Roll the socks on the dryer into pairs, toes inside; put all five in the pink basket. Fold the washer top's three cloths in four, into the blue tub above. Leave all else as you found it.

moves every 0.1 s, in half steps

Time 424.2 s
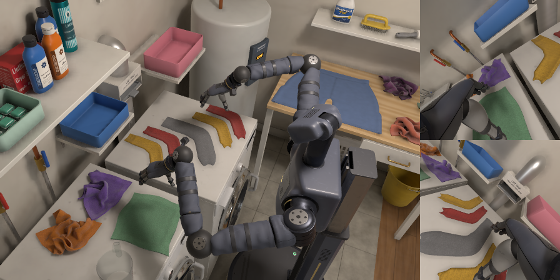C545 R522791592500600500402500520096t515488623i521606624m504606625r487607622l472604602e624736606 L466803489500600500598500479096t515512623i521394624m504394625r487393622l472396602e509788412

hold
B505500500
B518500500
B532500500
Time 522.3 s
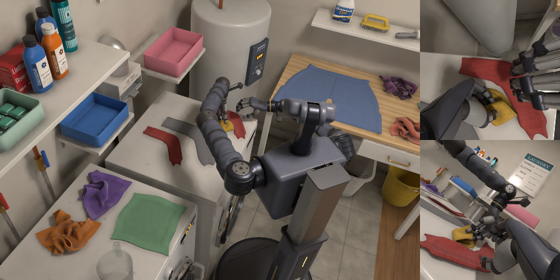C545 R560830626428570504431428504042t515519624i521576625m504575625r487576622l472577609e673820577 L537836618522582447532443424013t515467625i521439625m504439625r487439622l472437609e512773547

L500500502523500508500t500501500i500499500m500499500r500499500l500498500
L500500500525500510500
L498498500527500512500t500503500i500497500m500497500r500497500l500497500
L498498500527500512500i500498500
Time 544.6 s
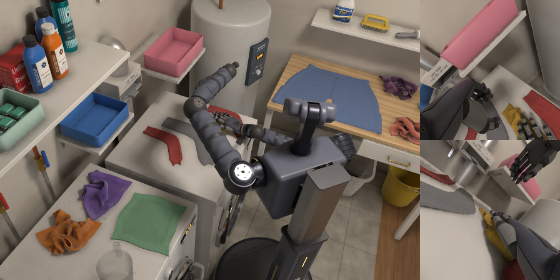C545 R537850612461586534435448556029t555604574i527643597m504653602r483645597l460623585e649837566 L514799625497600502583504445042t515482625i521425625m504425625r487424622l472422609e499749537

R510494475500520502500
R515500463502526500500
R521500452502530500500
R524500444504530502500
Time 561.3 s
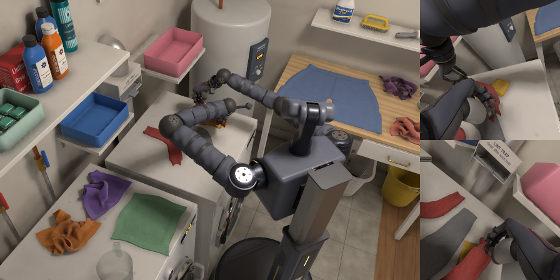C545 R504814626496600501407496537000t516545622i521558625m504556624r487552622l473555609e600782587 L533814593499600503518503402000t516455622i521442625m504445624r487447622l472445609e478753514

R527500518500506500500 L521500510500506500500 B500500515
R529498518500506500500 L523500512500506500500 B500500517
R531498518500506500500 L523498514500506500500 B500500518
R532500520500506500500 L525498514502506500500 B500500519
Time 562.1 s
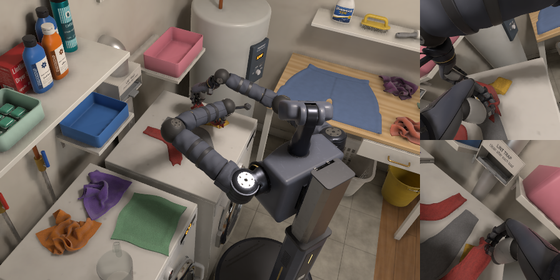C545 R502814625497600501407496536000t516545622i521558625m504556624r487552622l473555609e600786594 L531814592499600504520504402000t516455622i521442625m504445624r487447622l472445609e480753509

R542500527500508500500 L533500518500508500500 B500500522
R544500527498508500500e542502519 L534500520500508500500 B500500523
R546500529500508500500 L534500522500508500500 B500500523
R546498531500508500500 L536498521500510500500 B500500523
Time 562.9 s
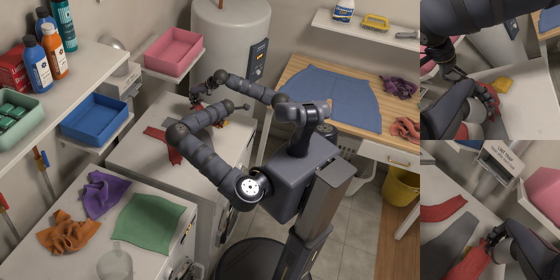C545 R500814624496600501406496535000t516545622i521558625m504556624r487552622l473555609e601788602 L530814591499600504521504402000t516455622i521442625m504445624r487447622l472445609e485753503

R549500532500510498500 L538500523500510498500 B500500524
R548502530500510498500 L538500523500510500500 B500500524
R548500530500510500500 L540500521500508500500 B500500524
R549498532500510500500 L538500521500508500500e524496526 B500500523
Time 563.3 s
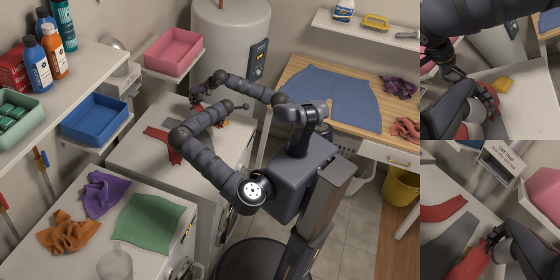C545 R500814623497600501406496535000t516545622i521558625m504556624r487552622l473555609e600790605 L530814591499600503521503402000t516455622i521442625m504445624r487447622l472445609e487755501

R548500530500508500500 L538500521500510500500 B500500523
R548502530498508500500 L538498521502510500500 B500500523
R546500531498508500500 L536500519502508500500 B500500522
R544498529500508500500e543496513 L534500520500508500500 B500500521
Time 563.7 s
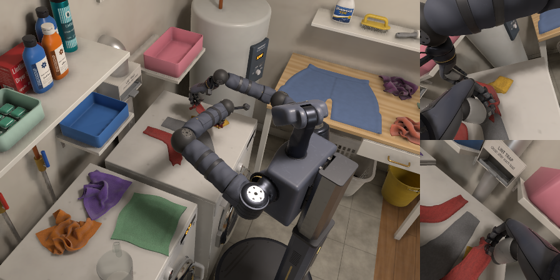C545 R500814624496600501406496534000t516545622i521558625m504556624r487552622l473555609e601791608 L530814591499600504521504402000t516455622i521442625m504445624r487447622l472445609e491755498

R544500529500510498500 L536498521500510500500 B500500521
R544500529500510498500 L536498519500508500500 B500500520
R542500527500508500500 L531500518500508500500 B500500519
R540500525500506500500 L529500518500508500500 B500500518
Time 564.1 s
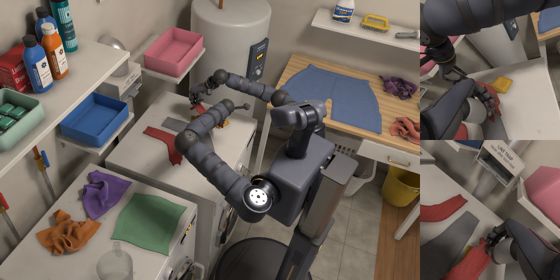C545 R500814624497600501406497535000t516545622i521558625m504556624r487552622l473555609e601790611 L531814591499600503521503402000t516455622i521442625m504445624r487447622l472445609e494756497

R538498525500506500500 L529500518500508500500 B500500517
R538500523500508500500 L529500516500506500500 B500500516
R536500521500508500500 L529500516500506500500e517494515 B500500515
R534498522500506500500 L525500514502506500500e517498519 B500500514
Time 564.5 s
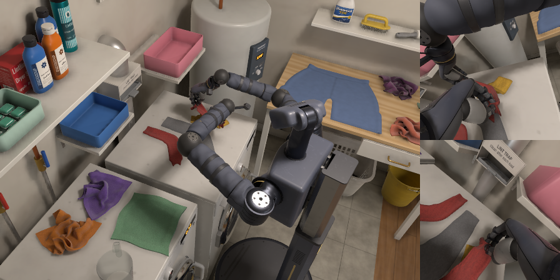C545 R501815624497600501407496536000t516545622i521558625m504556624r487552622l473555609e602790613 L531814591499600503520503402000t516455622i521442625m504445624r487447622l472445609e497756496

R530498520500506500500 L523498514502506500500e513504515 B500500513
R527500518500506500500 L521500512500506500500e515502517 B500500512
R525500516500504500500 L521500510500506500500 B500500510
R525500514500504500500 L519500511500504500500 B500500509
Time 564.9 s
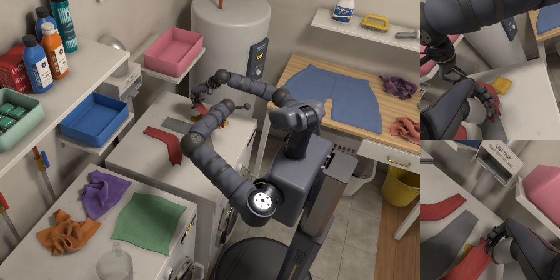C545 R502814625496600501407496536000t516545622i521558625m504556624r487552622l473555609e603790614 L532814592499600504520504402000t516455622i521442625m504445624r487447622l472445609e499757495

R521500514500504500500 L519500509500504500500 B500500508
R519500513500504498500 L515498507500504500500 B500500506
R517500509 L511498507 B500500505
R513500507500502500500 L510500505500502500500 B500500504
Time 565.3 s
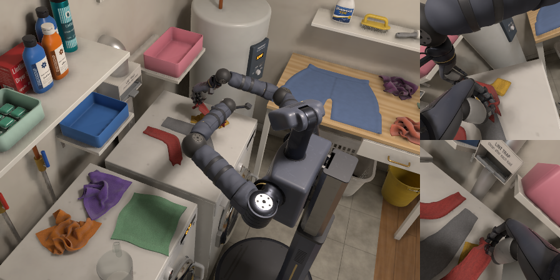C545 R503814626497600501407497536000t516545622i521558625m504556624r487552622l473555609e604790614 L533814593499600503519503402000t516455622i521442625m504445624r487447622l472445609e501757495

R511500507 L508500503
R508500505500502500500 L506500504500502500500
R506500504 L506500504
R506498504
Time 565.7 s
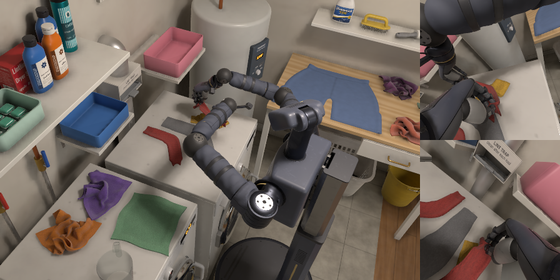C545 R505815627497600501407497537000t516545622i521558625m504556624r487552622l473555609e606790615 L534814593499600503518503402000t516455622i521442625m504445624r487447622l472445609e502758496

R502498502
hold
hold
hold
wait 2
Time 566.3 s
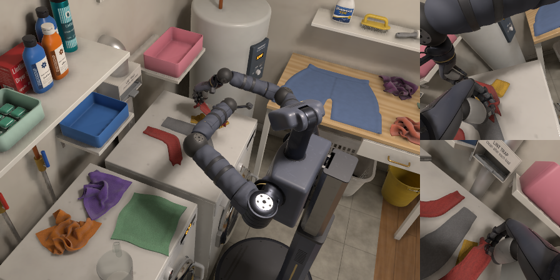C545 R505814627497600501407497537000t516545622i521558625m504556624r487552622l473555609e606789615 L534814593499600503518503402000t516455622i521442625m504445624r487447622l472445609e502758496

R481500489 L483500491e485516489
R462500479 L462500481e468528472
R442502470 L442502470e459540465
R429502463 L429504463e454536453
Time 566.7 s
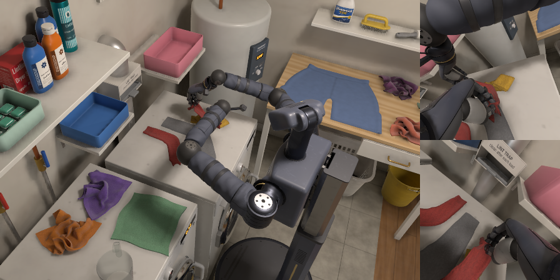C545 R496815622497600501407497537000t516545622i521558625m504556624r487552622l473555609e599790613 L525815589499600503518503402000t516455622i521442625m504445624r487447622l472445609e496763491

R423502462 L423504462
R423504462 L423504462
R429504461 L429504463
R433506465 L433506467
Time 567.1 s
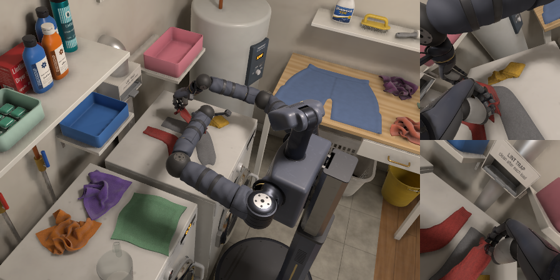C545 R479816614497600501407497537000t516545622i521558625m504556624r487552622l473555609e582791608 L508816580499600504518504402000t516455622i521442625m504445624r487447622l472445609e487767479

R440510470 L440512470
R446518472 L446518472
R450524474 L450524474e484510467
R454528475 L454528475
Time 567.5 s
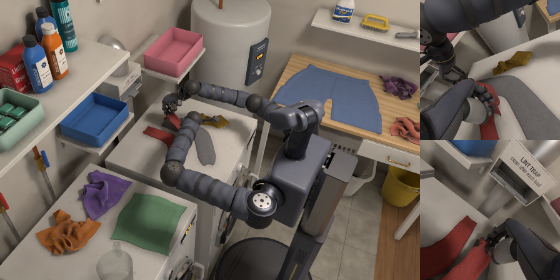C545 R467820607497600501407497537000t516545622i521558625m504556624r487552622l473555609e570791601 L496820574499600503518503402000t516455622i521442625m504445624r487447622l472445609e483770471

R462526481 L462526481
R473520486 L473520486
R485510493 L485510493
hold
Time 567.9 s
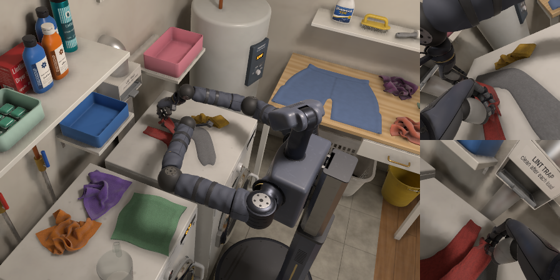C545 R462824605497600501407497537000t516545622i521558625m504556624r487552622l473555609e565792597 L491824571499600503518503402000t516455622i521442625m504445624r487447622l472445609e481772467

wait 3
L500500500
hold
hold
R494506494 L493506492
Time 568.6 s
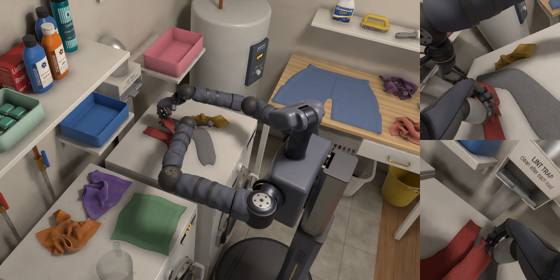C545 R462824605497600501407497537000t516545622i521558625m504556624r487552622l473555609e565792597 L491824571499600503518503402000t516455622i521442625m504445624r487447622l472445609e481772467

R481516483 L481516481
R468524472 L468524474
R464530469 L464530471
R468532472 L470534472
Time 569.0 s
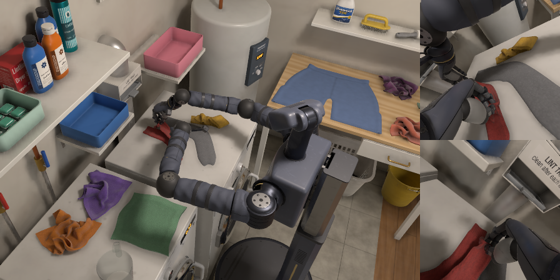C545 R456829600497600501407497537000t516545622i521558625m504556624r487552622l473555609e560793592 L485829566499600503518503402000t516455622i521442625m504445624r487447622l472445609e479775461

R479532482 L476532480
R485530487 L483530487
R487530489 L487528491e499510490
R491526491 L489526491e499508492
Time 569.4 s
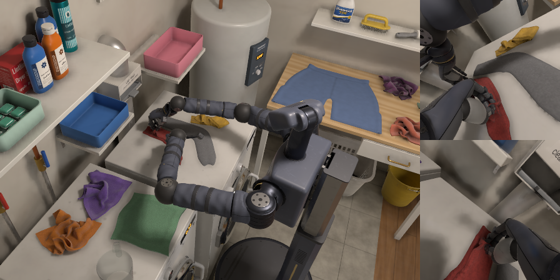C545 R452836596497600501407497537000t516545622i521558625m504556624r487552622l473555609e556795587 L481836563499600503518503402000t516455622i521442625m504445624r487447622l472445609e478779458

R493520492 L491522493e500510494
R496516494 L496516496e500510496
R498512498 L496510498e500506498
R498508500t500507497i499492497r500501500l500501500 L498508496t501494497i499507497m500501500r500499500e500502498
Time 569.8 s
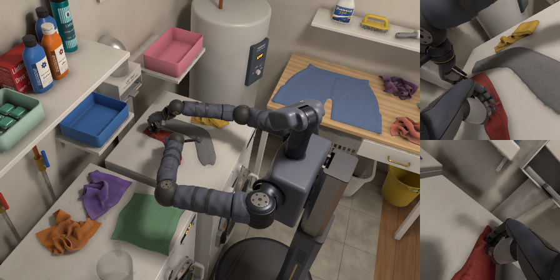C545 R450840595497600501407497537000t516545622i521558625m504556624r487552622l473555609e555797586 L479840562499600503518503402000t516455622i521442625m504445624r487447622l472445609e478781457

R496502500t499500500i499496499m501500500r500503500l500503500 L502504494t500501500i499504499m500499501r500497500l500497500e498496494
R494502500t499488502i500504500m500507501r500508499l499508500e494494498 L501500492t499512502i500496500m500492501r501492500l499490500e498498494
R492502503t499488503m500506501r500508500 L501500492t499512503m500494501r500492500l500494500
R492500503t499482502i500510500m499512501r500512500l500507500 L502500494t500517502i500490500m500489501r500491500l500491500
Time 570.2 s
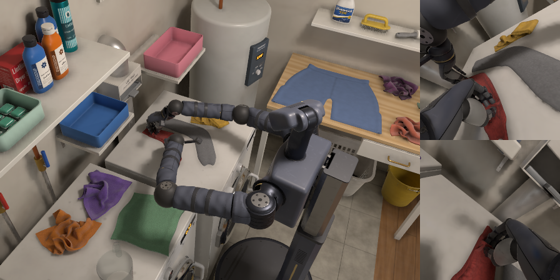C545 R449840596497600501407497537008t515537623i521560625m504560625r487559621l472561609e554795585 L480840560499600503518503402009t515463623i521440625m504439625r488441622l472438609e478781456

R494500502i500505500m500506500r500506500l500505500 L502502494t500508501i500495500m500496500l501495500
R494500504t500484500i500508500m500508500r500508500l501509500 L501500492t500511500i500492500m500492500r500491500l500491500
R492500503i500503500m500502500r500503500l500505500 L501500492t500506500i500497500m500496500r500495500l500496500
R492500503t501486499i500508500m500507500r500509500l500510500 L502500494t500512500i500492500m500492500r500491500l500491500
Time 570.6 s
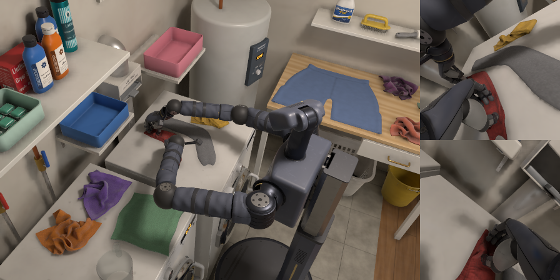C545 R448840596497600501407497537032t515521624i521568625m504569625r487568622l473570609e552794584 L480840559499600503518503402028t515475624i521432625m504432625r487432622l472430609e478781454

R494500502t501492500i500503501m500502500r500503500l500503500 L502500494t500507500i500497500m500497500r500497500l501498500
R494500502t501488499i500508500m500508500r500508500l500509500 L501500492t500513500i500492501m500492501r500492500l501492500
R492500503t500492500i500505500 L501500492t500506500l500494500
Rr500505500 Lt500502500
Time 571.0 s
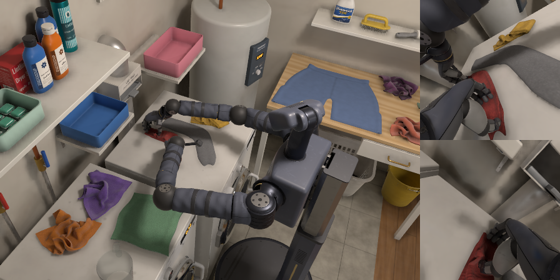C545 R446840597497600501407497537051t516509623i521576625m504576625r487576622l472579610e550793582 L480840557499600503518503402047t515487624i521424626m504424626r487424622l473422609e477781452

R498500500t500499500 L500500498t500497501
Rt500502500 Lt500497500
Rt500503501
Rt500505501
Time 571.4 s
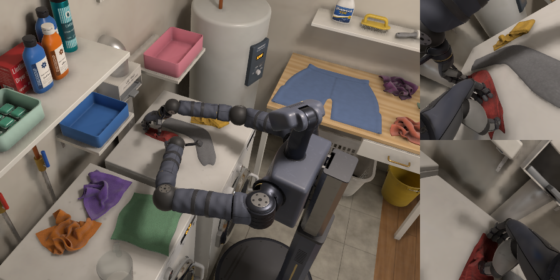C545 R446840597497600501407497537053t515509624i521577625m504577625r487578622l472580610e550793581 L480840557499600503518503402045t515484624i521423626m504423626r487422622l472420609e477781452

R500490500t500505501 L500490500m501500499
R502474500t500505500 L500474500
R502458500t499504500 L500458500
R504446498 L500446500
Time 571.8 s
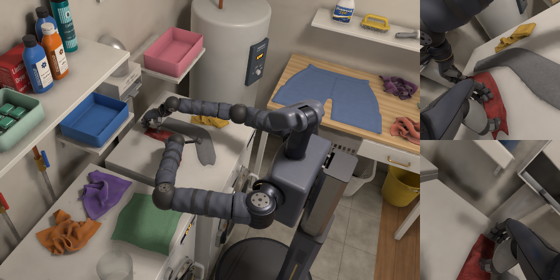C545 R446835597497600501407497537047t515515624i521577625m504577625r487578622l472580610e551791583 L480835557499600503518503402045t515483624i521423626m505423625r487422622l472420609e477778452

R504446498 L502446500
R504456500t500501500 L502456500
R502474500 L500474500
L500490500
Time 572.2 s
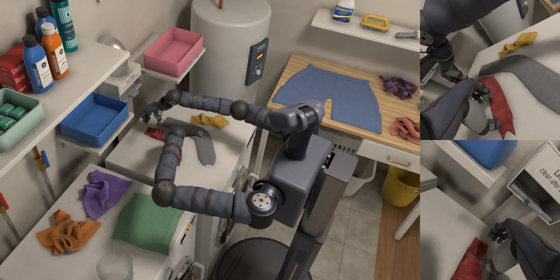C545 R447825597497600501407497538046t515516624i521577625m504577625r487578622l472580610e551788584 L480825557499600503518503402045t515483624i521423626m505423625r487422622l472420609e477774451

L500498500
hold
Rt500499500i500501500m500501500r500501500 Li500501499r500501500
R506500494502498500500t500498500i500502500m500502500r500502500l500501500 L502502494504500500500t500497500i500503499m499500500l500502500e497494490
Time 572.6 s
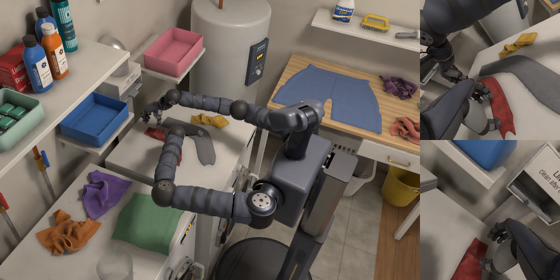C545 R447825596497600501407497537046t515516624i521577625m504578625r487578622l472580610e551788584 L480825557499600504518504402045t515483624i521424625m505423625r487423622l472420609e477774451

R513500487502496500500t500499500m500501500r500501500 L501504486508502501500t500493499i500505499m499501500r500503500l500503500
R520500478502492500500t500497500i500503500m500503500r500503500l500503500e524508522 L498502476514502503500t500499500i500501500m500500501
R528500472504490500500t500499500i500501500m500501500r500501500l500501500 L500504468518502503500t500495500i500503500m500502500r500503500l500503500
R534504465504488500500t500496500i500503500m500503500r500503500l500503500 L501506462522504502500t500500501i500501501m500503501r500502500
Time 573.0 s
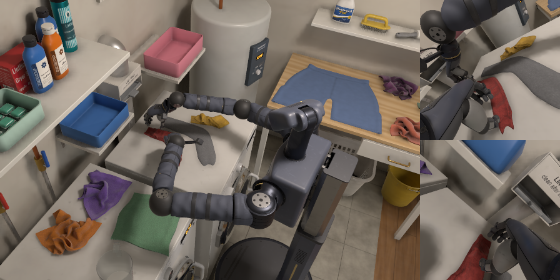C545 R452825591497600504405496531051t514514624i521580625m504580625r487580622l472582610e555790589 L480826552497599515516516403038t515479624i521427625m504424625r487426622l472424609e476775443

R537506461504486502500t501499500i500501500m500501500r500501500l500501500 L501508460524506504500t500497500i500502500m500501500r500503500l500503500
R539504459504484502500t501496500i500504500m500504500r500504500l500504500 L499508458524504504500t501492499i500504500m500503500
R541504457504484500500t500499500i500501500m500501500r500501500l500501500 L501508458524504502500t500499500i500502500m500501500r500503500l500503500
R541504457504484500500t500496500i500504500m500504500r500504500l501503500 L501508462526504502500t500495499i500503499m500503499
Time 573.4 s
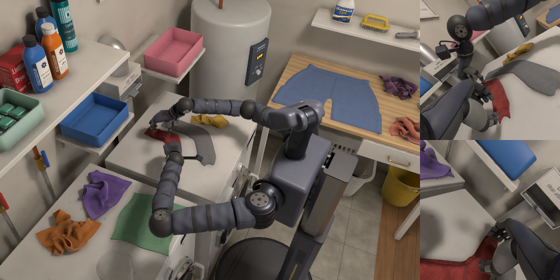C545 R461826582495600507402494519056t515511624i521582625m504583625r487583622l472585610e563795594 L480827543496594534512535407031t516474624i521430625m504427625r487429622l472427609e477782426

R541504455506484500500t500499500i500501500m500501500r500501500 L501510466524502502500t499501501i500501500m500504500r500503500l500503500
R537506455506486500500t500495500i500505500m500504500r500504500l501502500 L502512470522500502500i500502500m500505500
R535506457506486500500t500499500i500501500m501500500r500501500l500501500 L504514474522500502500i500499500m500499500r500503500l500503500
R533506457506486498500t500496500i500504500m500504500r500504500l500503499 L504518474520500503500t500494499i500503500m500501500
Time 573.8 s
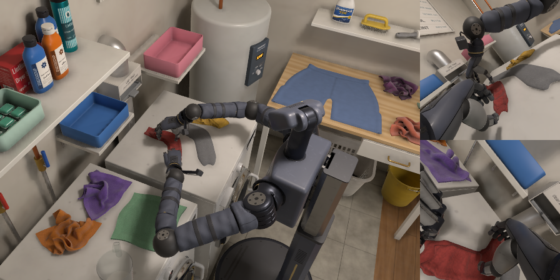C545 R469828572494599511401493508063t515508624i521586625m504585625r487586622l473588609e568798597 L481830537494586550511551415029t515475625i521431625m504429625r487432622l472430609e481791414

R531508456506486498500t500499500i500500501m500501500r500501500l500502499 L504522474520500503500t500497500m500504500r500502500l500502500
R529510452506484498500t500497500i500503500m500504500r500503500l500503499e506502504 L502524478522500502500t500496499i500501500m500502500r500502500l500502500
R526514448508484497500t500499500i500501500m500501500r500501500l500501500e500500500 L503524480520500503500t501492498i500503499m500503499r500503500l501503500
R524514450508486497500t500497500i500503500m500503500r500503500l499504499 L503520484516500501500t500501500i500499500m500501500
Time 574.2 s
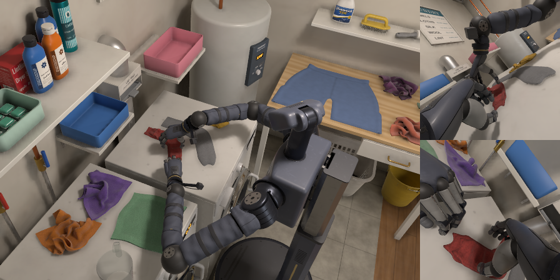C545 R475830562493598516400494496068t515506624i521588625m504588625r487589622l473590609e569799598 L481835533492577563509563423018t515467623i521435625m504433625r487435622l472433609e489803405

R525516452508486495500t500499500i500501500m500501500r500501500l500501500 L503514488512500501500t500497500i500502500m500502500
R519518460508490497500t500497500i500502500m500503500r500503500l500503499 L501510492506500502500t501493498i500504499m500503499l500501500
R514520469508492497500i500502500 Lt500501501i500502501m500503501
R508520479506496498500 Lt500499500i500500501m500501500
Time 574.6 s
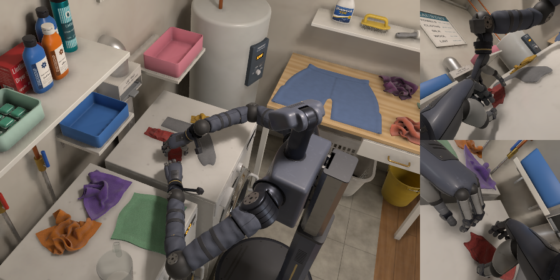C545 R479834554494597522401497488073t515503624i521591626m504591625r487592622l473593608e568801596 L482836531492575566509567426014t516466623i521437625m504436625r487436622l473434609e492808403

R503520488504498500500 Lt500495499i500502500m500502500
R502520494504500502500 Lt500503501i500501500m500501500
R502522496
R502522496502500500500
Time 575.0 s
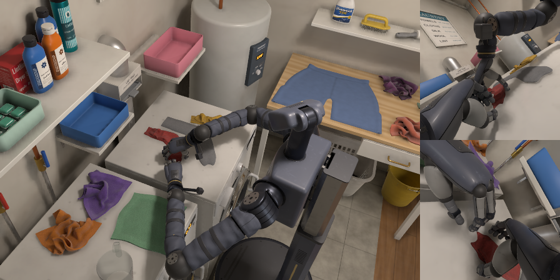C545 R480839552494597524401497488074t515503624i521591626m504591625r487592622l473593608e568803595 L482836531492575566509567426016t515468624i521437625m504437625r487436622l473434609e492808403

R500518496502500500500
R500508498
R500502500
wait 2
Rt501503500i500497500m500497500r500497500l500498501
R500500504t501505500i500499500m500499500r500495500l500495501
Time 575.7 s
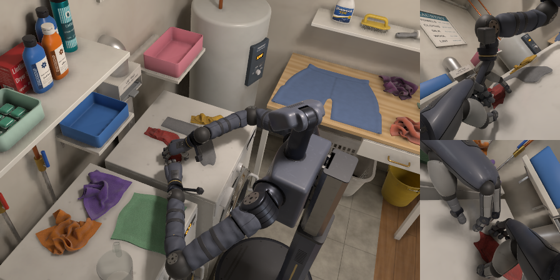C545 R480841552494597525401497488073t515503624i521591626m504591625r487591622l473593608e568804594 L482836531492575566509567426017t515469625i521437625m504437625r487436622l473434609e492808403

Rt501510500i500496500m500497500r500495500
R498500504500500502500t501511500i500496500m500497500r500496500l500496501
Rt501514500i500493500m500495500r500496500l500497500
R500502502t500509500i500494500m500495500r500495500l500496500
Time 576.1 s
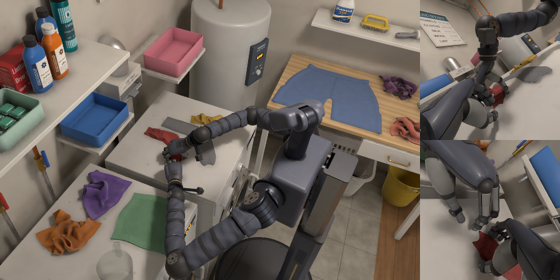C545 R480840553493597525401496488059t515513624i521586626m504587625r487585622l473587609e568804595 L482836531492575566509567426017t515469625i521437625m504437625r487436622l473434609e492808403

R500502500500500502500t501511499i500492500m500494500r500494500l500495500
R500502500t501512498i500492499m500493499r500494500l500494500
Rt501511498i500492499m500493499r500494500l500494500
R500502500500500502500t501509498i500493499m500493499r500493500l500493500
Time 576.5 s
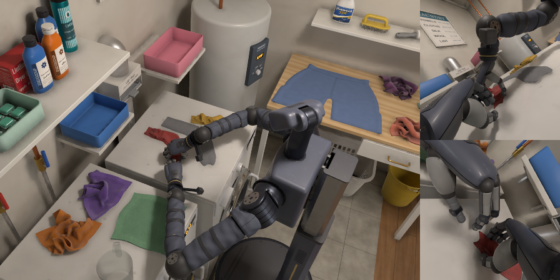C545 R480841553493596525401496488037t516526623i521576625m504579624r487578622l473579609e569805595 L482836531492575566509567426017t515469625i521437625m504437625r487436622l473434609e492808403

Rt500507499i500494500m500493500r500493500l500494500
Rt500506499i500495499r500494500l500495500
R500500502500500502500t500505499i500495499m500495500r500495500l500496500
Rt500500501i500497500r500496500l500496500
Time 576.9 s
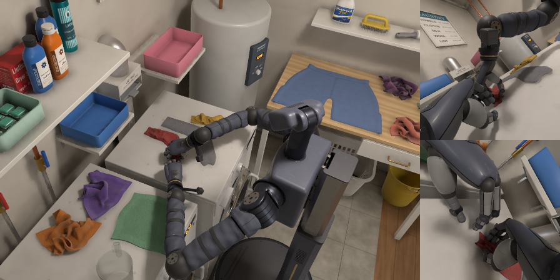C545 R479841553491596525401494488022t516533621i521569624m504572624r487570622l473573609e569805595 L482836531492575566509567426017t515469625i521437625m504437625r487436622l473434609e492808403

R502500500498500502500t500496502i500500501r500497500l500496500
Rm500499501r500497500l500497500
R502500500500500502500t500499501i500499501m500498501r500497500l500497500
R500500500500500502500i500498500
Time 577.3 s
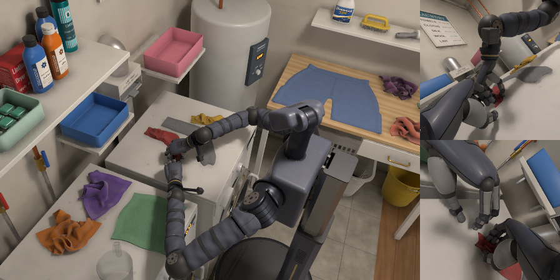C545 R480841553490596525401493488023t515531623i521569625m504569625r487566622l472568609e570805595 L482836531492575566509567426017t515469625i521437625m504437625r487436622l473434609e492807403

R500500500500500504500t500502500i500497500m500497500r500497500l500497500
Rt500504499i500497499m500497499r500497500l500497500
R502502500498500504500t500505499i500497499
R500502500498500506500t500505499i500497499m500498499r500498500l500498500
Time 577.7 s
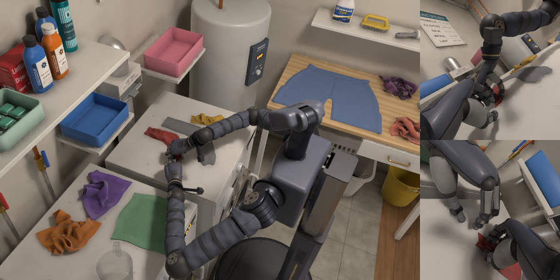C545 R480841553487596524401490488017t515534623i521565624m504566624r487563622l472565609e571806596 L482836531492575566509567426017t515469625i521437625m504437625r487436622l473434609e492808403

R500500500t501502500m500499500
Rt501501500m500499500
Rt500499501i500500501r500499500l500499500
hold
Ri500499500m500499500r500499500l500499500
Rt500501500i500498500m500498501r500498500l500498500
hold
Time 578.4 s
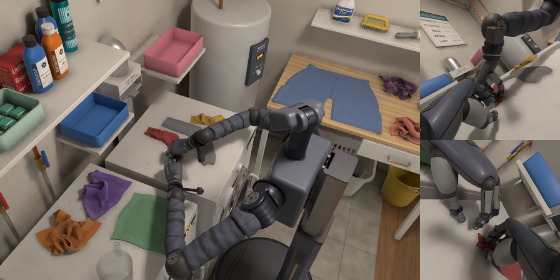C545 R480840553486596524401488488012t515536623i521563625m504564625r487560622l472562609e572807596 L482836531492575566509567426017t515469625i521437625m504437625r487436622l473434609e492808403

Rt500502500i500498500m500498500
Rt500503499i500497499m500498499r500498500l500498500
Rm500498499
Rt501503499m500498500
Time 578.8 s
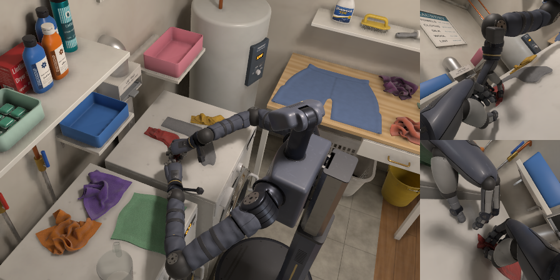C545 R480841553486596524401488488007t516539623i521560624m504561625r487558622l472560609e572807596 L482836531492575566509567426017t515469625i521437625m504437625r487436622l473434609e492808403

Rt500500501
hold
Ri500499500r500499500l500499500
Rt500501500m500499500r500498500
R500500502496500500500t500502499i500498500m500498500l500498500
R500496504488498499500
R500494504480498497500r500499500 L500500502
